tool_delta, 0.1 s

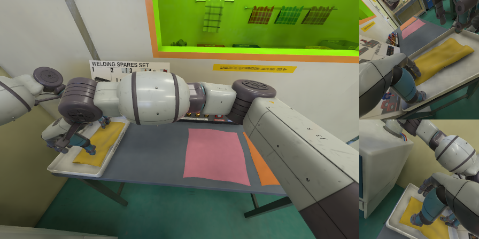R -366 382 230, -9 100 1, -99 -9 9, 75, tips 22 11 153, 30 106 155, 6 106 154. L -432 458 427, -5 100 0, -100 -5 8, 52, tips 21 -22 153, 30 -94 154, 6 -94 155. Base. Head 5 45. Camera 486, 0 71 71, 100 0 0

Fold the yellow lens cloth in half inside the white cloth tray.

R499490498500500500496t500502500i500499500m500499500 L500500492500500500511t500507500i500493500m500493500 B500500500 E500500
